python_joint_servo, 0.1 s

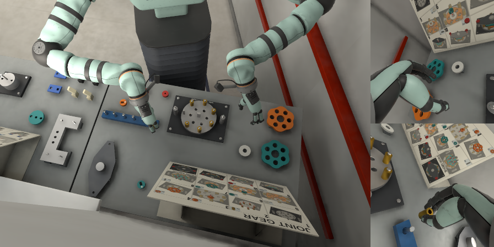R joints 62 53 -62 112 65 -84 87, 510 -126 77, 0 0 -100, 98 21 0, 9, tips 13 27 104, 20 49 105, 5 48 105. L joints 84 59 -82 108 83 -101 134, 539 204 120, 0 0 -100, -87 -50 0, 51, tips 13 -7 105, 20 -71 106, 5 -71 105. Torso joints 270. Base. Camera 851 -31 924, -36 2 -93, 14 99 -3
right.servo_j([1.082, 0.917, -1.075, 1.956, 1.138, -1.466, 1.519])
right.gripper.move(0.009)
right.move_thumb(0.013, 0.027, 0.104)
right.move_index(0.020, 0.049, 0.105)
right.move_middle(0.005, 0.048, 0.105)
left.servo_j([1.471, 1.022, -1.430, 1.877, 1.449, -1.761, 2.341])
left.gripper.move(0.051)
left.move_thumb(0.013, -0.007, 0.105)
left.move_index(0.020, -0.071, 0.106)
left.move_middle(0.005, -0.071, 0.105)
torso.move(0.270)
base.move(0.000, 0.000, 0.000)

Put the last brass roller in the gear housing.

right.servo_j([1.160, 0.805, -1.114, 1.995, 1.190, -1.679, 1.771])
right.gripper.move(0.000)
right.move_thumb(0.013, 0.036, 0.102)
right.move_index(0.019, 0.044, 0.104)
right.move_middle(0.005, 0.045, 0.104)
left.servo_j([1.471, 1.023, -1.430, 1.878, 1.449, -1.760, 2.341])
